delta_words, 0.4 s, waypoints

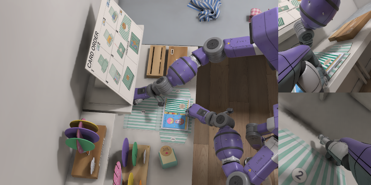R -173 1607 948, -32 95 2, -95 -32 5, 0, tips 65 96 80, 23 80 105, 5 86 111, -14 79 106. L 114 1583 861, -31 92 24, 73 39 -57, 0, tips 21 -44 80, 18 -47 124, 6 -43 74, -10 -40 66. Base. Camera 1596, -7 84 53, 100 9 0

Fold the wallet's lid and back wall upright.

R right 9 down 1 near 1 tipaway 0t500500500i500500500m501496501r500500500 L down 9 tipnear 1 tipright 1t500500500i499496501m500500500r500500500 B500500500
